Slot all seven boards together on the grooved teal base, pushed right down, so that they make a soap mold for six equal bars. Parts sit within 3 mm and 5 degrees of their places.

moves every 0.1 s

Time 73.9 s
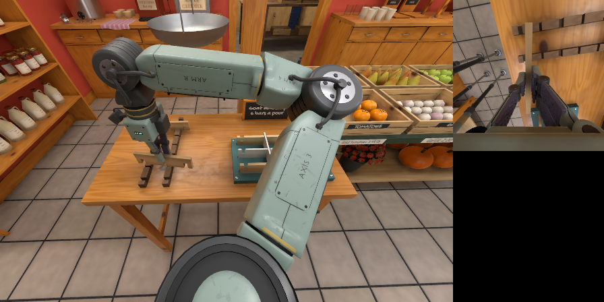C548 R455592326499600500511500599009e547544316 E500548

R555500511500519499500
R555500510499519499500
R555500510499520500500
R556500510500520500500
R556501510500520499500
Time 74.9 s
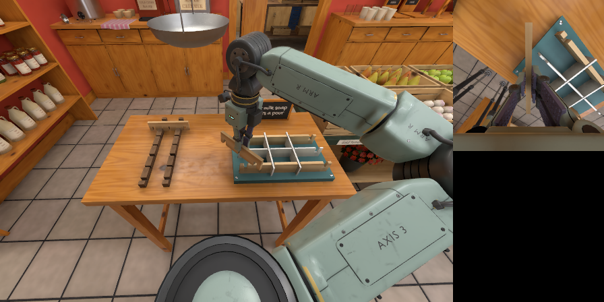C548 R515592337499600500575501567009e581550279 E500548

R555500510500519499500
R555500511500519500500
R554500511501519500500
R556500511501520499500
R556500510500520499500
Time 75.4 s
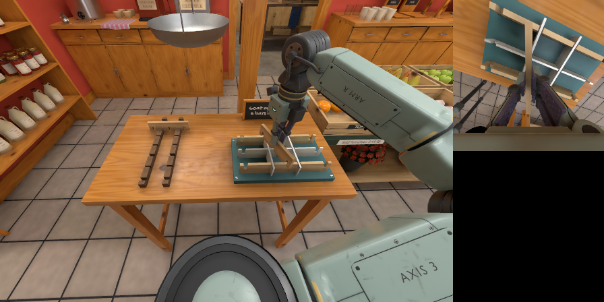C548 R543592343499600500593501537009e586552266 E500548

R554500510500519499500
R556500511500519499500
R556500510500517499500e500495492
R552501510501513499500e498490494
R546503509501508499500e498492497
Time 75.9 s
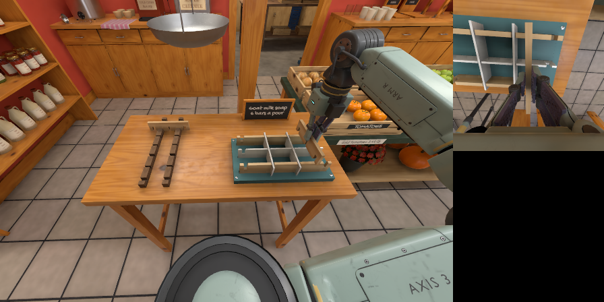C548 R571592348499600500600501507009e587551261 E500548

R535506507501504499500
R520508504
R508508502
R501505501
hold
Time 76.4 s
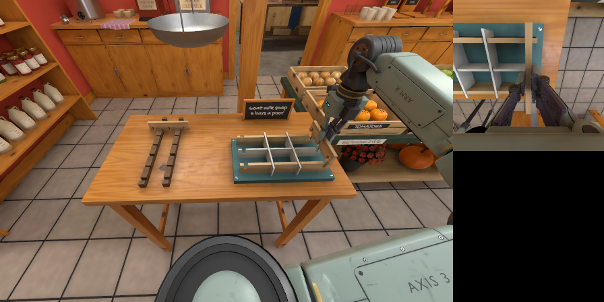C548 R582595350500600501600500504009e587552261 E500548

hold
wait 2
R500501500
R499504500
R499505499
R499505499
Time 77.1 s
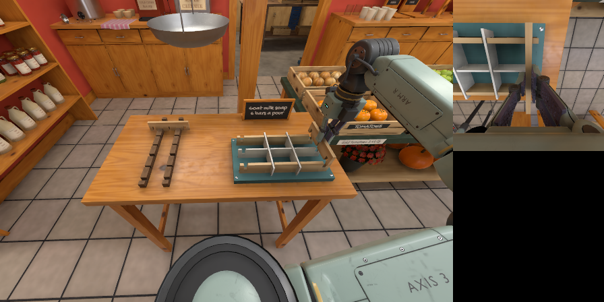C548 R581597350500600501600500504009e587552261 E500548

R500505500
R500505500
R500505500
R500505500
R500507500
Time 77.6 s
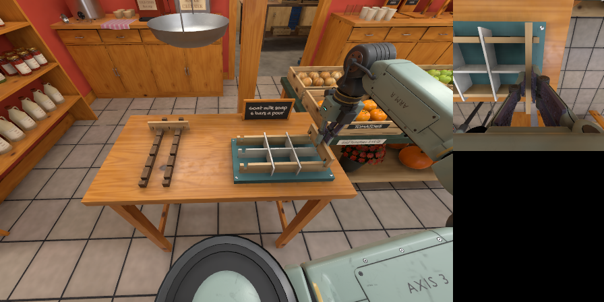C548 R581599350501600501600499504009e588553261 E500548

R500508501
R500509501
R500510501
R500511501500500501500
R500511501
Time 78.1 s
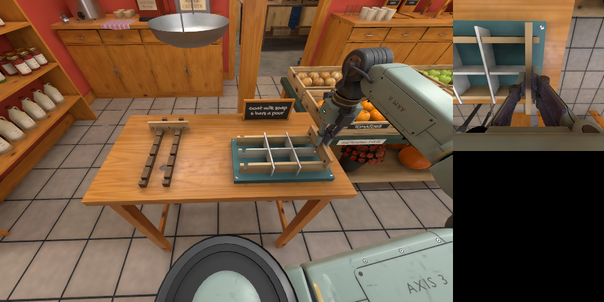C548 R581601350501600501600499504009e588554261 E500548

R499511501
R499511500
R499511500
R500511501
R500510501
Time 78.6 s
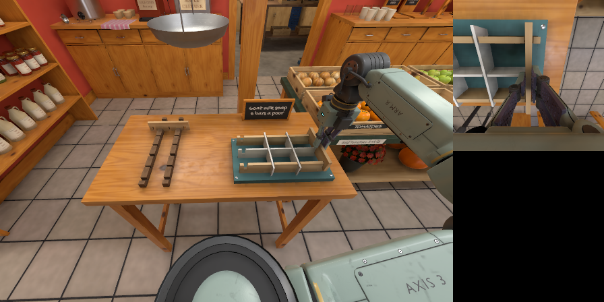C548 R581603350500600501600499504009e588556260 E500548

hold
R499506500
hold
hold
hold
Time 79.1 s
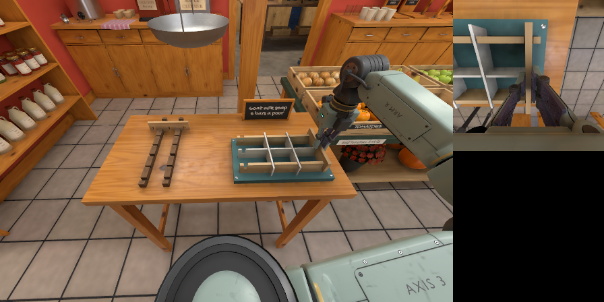C548 R581604350500600501600500504009e589556260 E500548

R500502501499500500516
R500499501
hold
R499498500
R500495500
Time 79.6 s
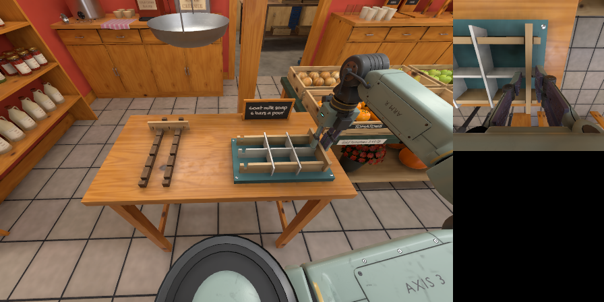C548 R581604350500600501600500504025e588556260 E500548

R500491500
R500489500
R499490500500500500475
R500493500
R500496500
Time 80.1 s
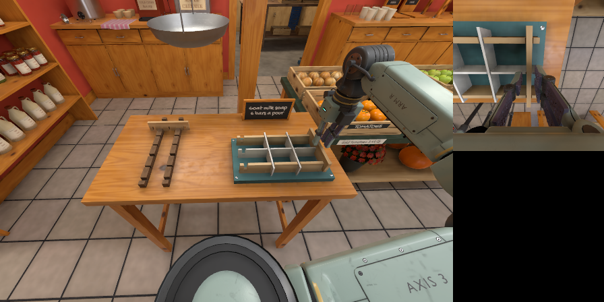C548 R581600350500600500600500504023e588553261 E500548

hold
R500500500
R500502500
R500503500
R500506500
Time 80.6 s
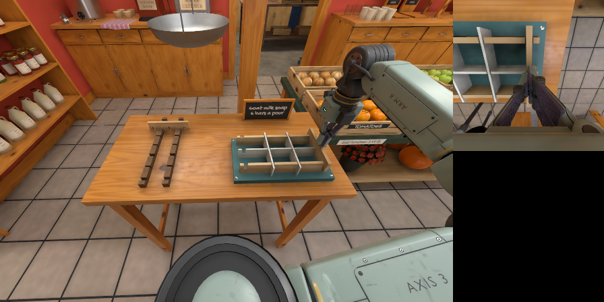C548 R581599350500600500600500504000e588553260 E500548

R500508500
R500509500
R500511501
R500514501
R500516502
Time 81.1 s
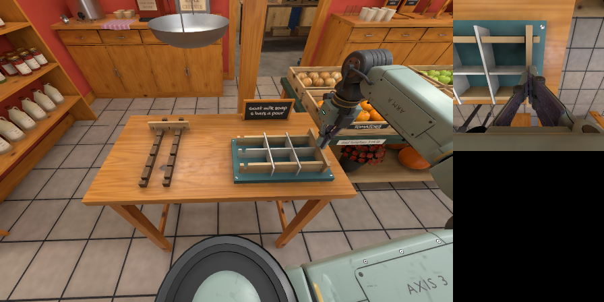C548 R581601350501600501600499503000e588555260 E500548

R500517502
R499512501
R499507500
R499510500
R500511500
R500513500
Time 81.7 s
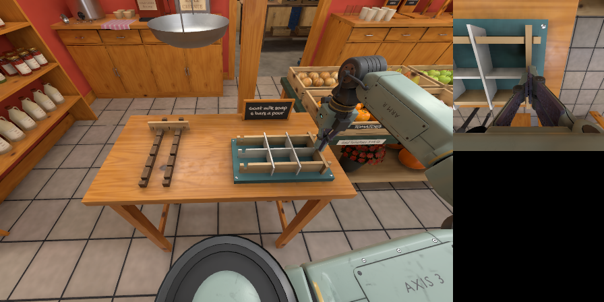C548 R581605350501600501600499503000e589556261 E500548

hold
hold
R500506501
R498498501
R489486504500499501500
R476476507500498501528
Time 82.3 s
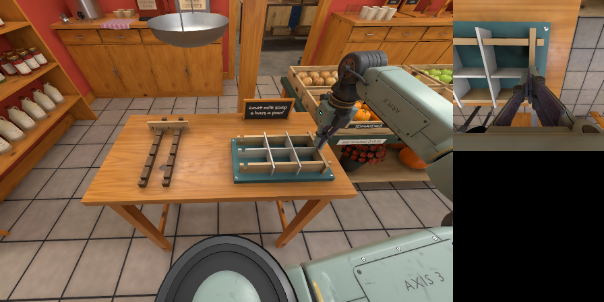C548 R578601351500600500600500505000e588555261 E500548

R462480510500494500500
R452491513500489500500
R447498515500484500500
R448500515500482500500
R446500515500481500500
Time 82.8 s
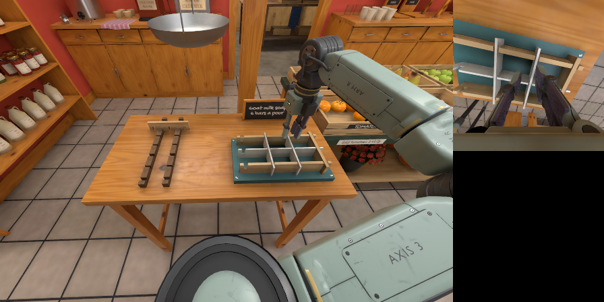C548 R554597357500600500596499528028e584551272 E500548

R448500515500481500500
R447500515500481501500
R448500515500481501500
R447500515500480501500
R448500515500480500500
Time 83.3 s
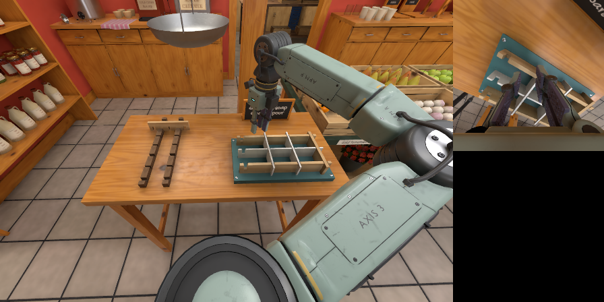C548 R527597365500600500581500559028e577551288 E500548

R447500515500481500500
R447501515500481500500
R448501514500481500500
R447500515501481501500
R447500515501481501500
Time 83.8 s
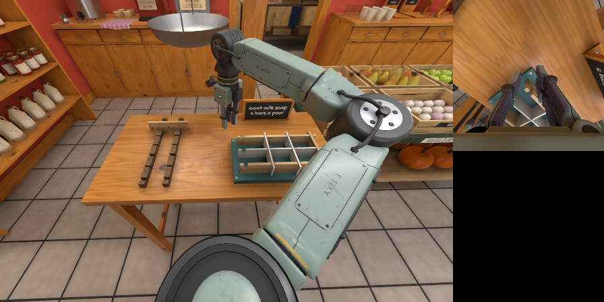C548 R500597372500600500557500582028e563551306 E500548

R447500515500480501500
R448500514500481500500
R447500514501481500500
R448501515501481500500
R449501515500481500500
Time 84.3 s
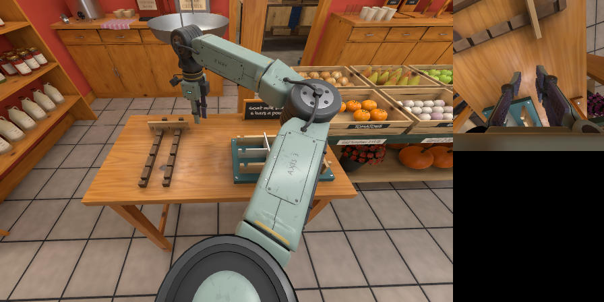C548 R473598380500600500526500597028e543551322 E500548

R448500515500481500500
R447500514501481501500
R447501514501484501500
R448502515501488500500
R457507512501493500500
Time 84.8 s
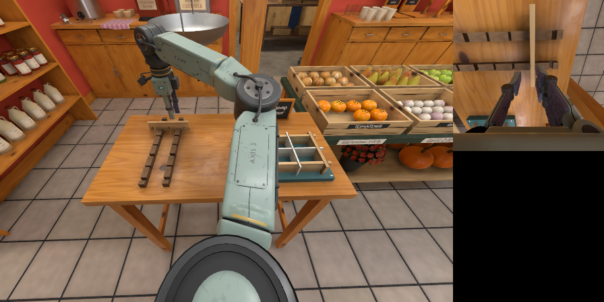C548 R448598386500600499499501600028e518553331 E500548

R468512509
R484513506
R494511503
hold
R501502500
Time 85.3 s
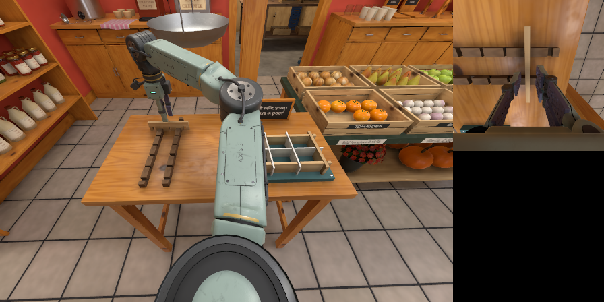C548 R440603389500600500497500600028e509556333 E500548

hold
hold
hold
R500507499
R501515499
R501520499
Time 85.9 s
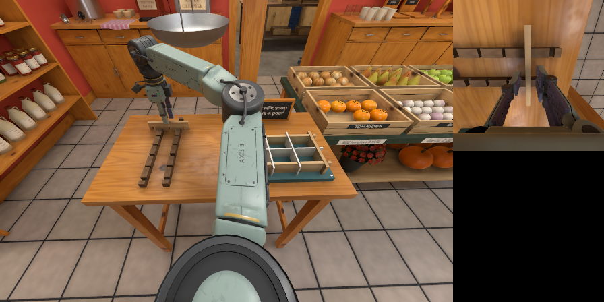C548 R440607388500600500497500600028e510557333 E500548

R501519500500500500472
R500513500
R500506500
R500501500
hold
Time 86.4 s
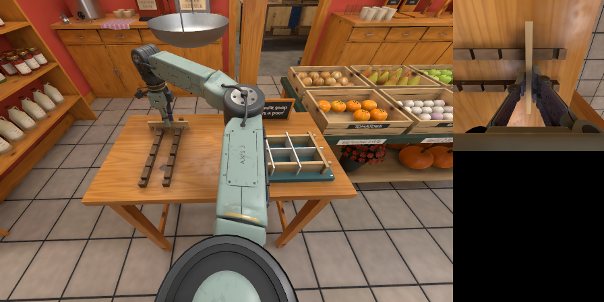C548 R440611388500600500497500600010e511560334 E500548

hold
hold
hold
R500493500
R500485500
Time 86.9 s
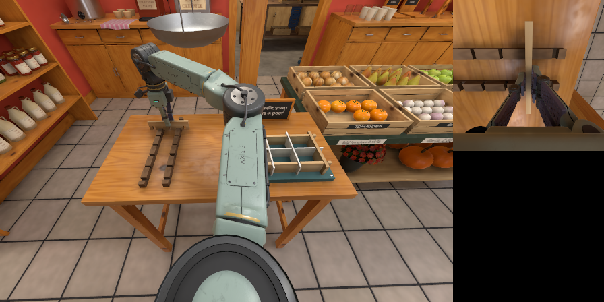C548 R440611388500600500497500600009e511560333 E500548

R500473500500501500500
R502466499500503500500
R509463495500508500500
R517467490500514500500
R526477486500518500500
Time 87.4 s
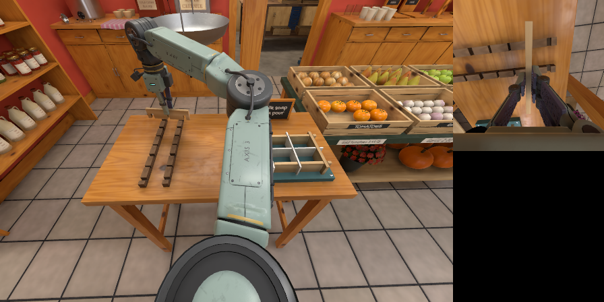C548 R444595386500600500508500600009e513551331 E500548

R529489485499519500500
R531497484499519500500
R531500483499520500500
R532500482499520500500e535499488
R532500483499520500500
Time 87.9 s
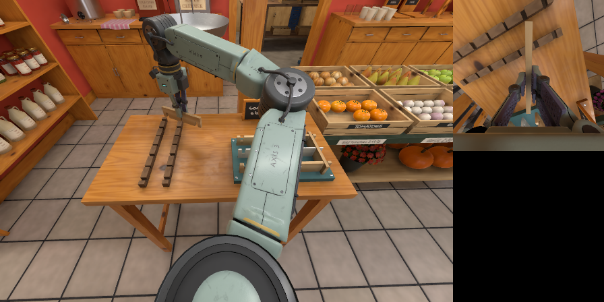C548 R461592377500600500544500590009e531548326 E500548

R531500483499519500500
R531499483500519500500
R531499483500519499500
R532500483499520499500
R531500483499520500500
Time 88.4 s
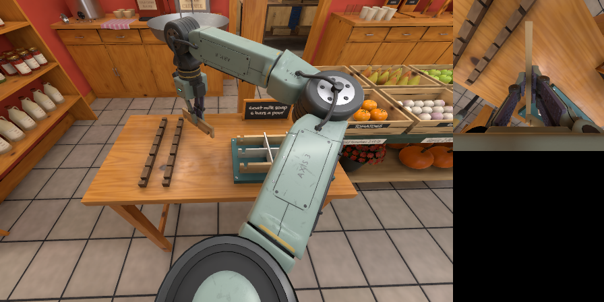C548 R477592369500600500572500569009e547546317 E500548

R532500483499519500500
R532500483499519500500
R532500483499520500500
R531500483500519500500
R531500483500519500500
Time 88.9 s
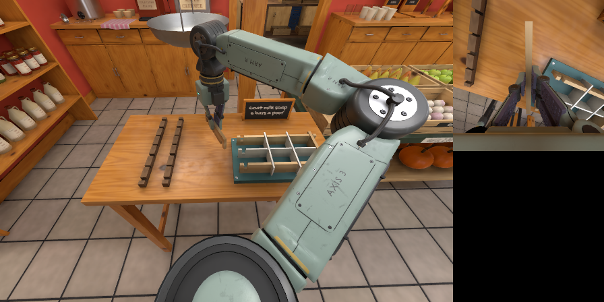C548 R493592360500600500591500541009e561543304 E500548

R531500483500519500500
R532500483499520500500
R532500482499519500500
R534500482499518499500
R533503482500513499500
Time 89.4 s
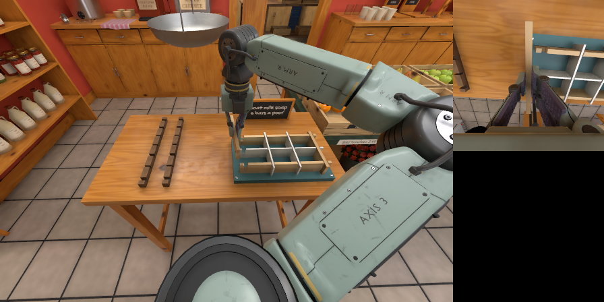C548 R510592351500600500600500508009e572541289 E500548

R529506485500508500500
R518508490
R508508496
R502506499
hold
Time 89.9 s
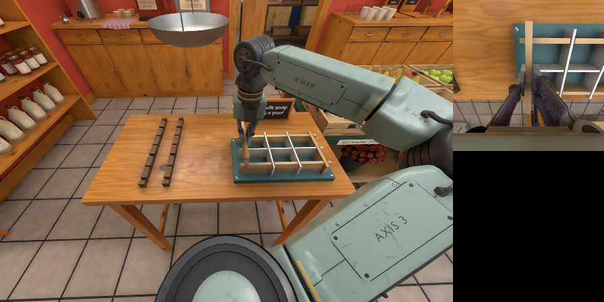C548 R516595347500600500600500504009e577543281 E500548

R500500500
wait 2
R500501500
R500502499
R500504499
R500505499
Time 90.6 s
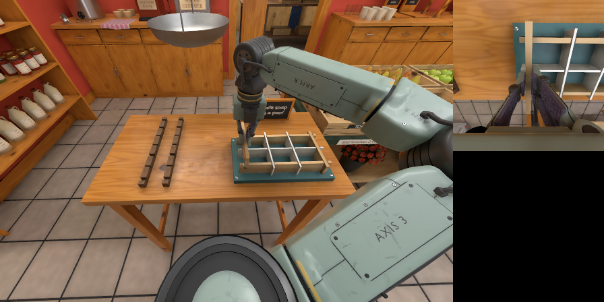C548 R516596347500600500600500504009e578543281 E500548

R500506500
R500505500
R500505500
R500504500
R500505500
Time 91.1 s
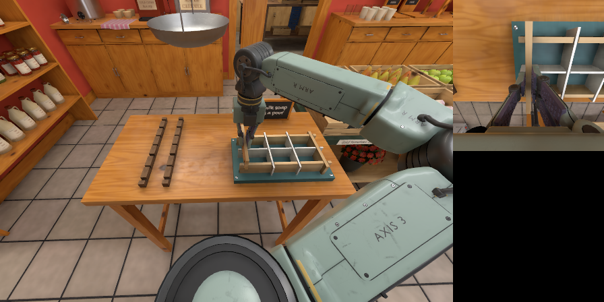C548 R516599347500600500600500504009e578544281 E500548

R500507501
R500509501500500500500
R500510501
R499509500
R500508499
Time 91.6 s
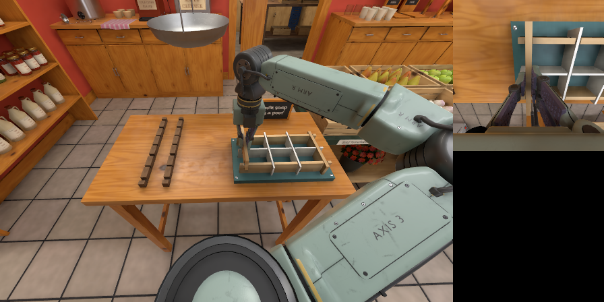C548 R516600348500600500600500504009e578545282 E500548

R500510499
R500512499
R500512499
R500511500
R500509500
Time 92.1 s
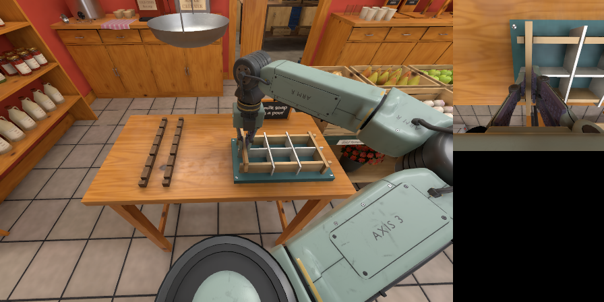C548 R516603347500600500600500504009e579546282 E500548

hold
R500505500
hold
hold
hold
R500501500499500500516
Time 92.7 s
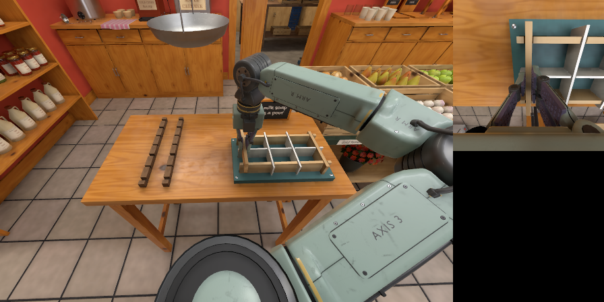C548 R516604347500600500600500504009e579547282 E500548

R500499501
R500499501500500500500
R500499500
R500495499
R500491500
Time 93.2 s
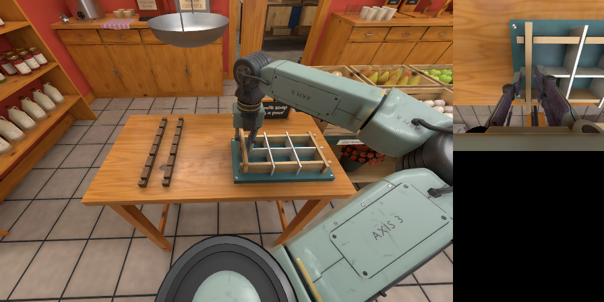C548 R516603347500600500600500504025e579546282 E500548

R500489500
R500490500500500500475
R500493499
R501496500
hold
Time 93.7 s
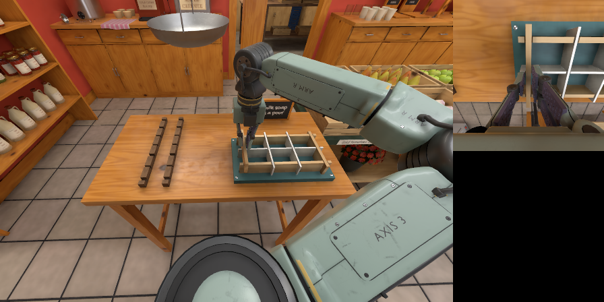C548 R516599347500600500600500504014e578544281 E500548

R500500500
R499502500
R500503500
R500505500
R500507500
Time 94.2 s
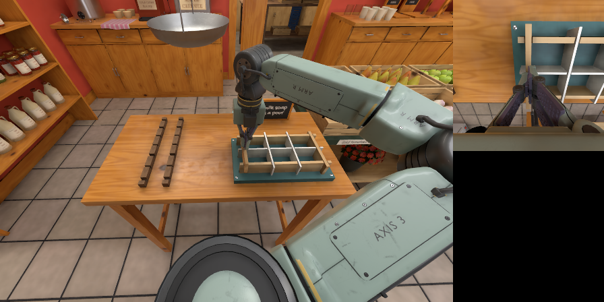C548 R517600347500600500600500504000e578545281 E500548

R500509500
R500512500
R500513500
R500516499
R500518499
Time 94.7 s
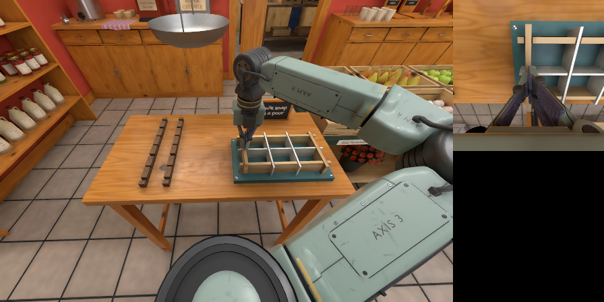C548 R517601348500600500600500504000e578545282 E500548

R500520499
R500517500
R500509500
R500511500
R500512500e503508502
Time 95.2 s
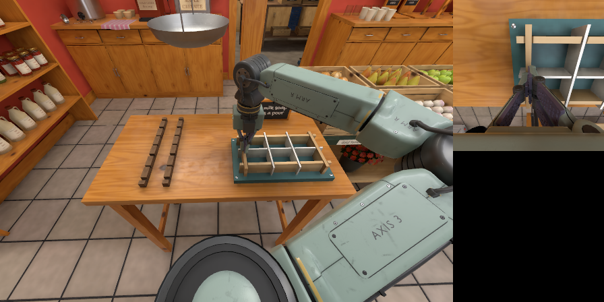C548 R516605348500600500600500504000e579547282 E500548

R500513500
hold
hold
R500505501
R500495501499500500540
R500478500500500500540
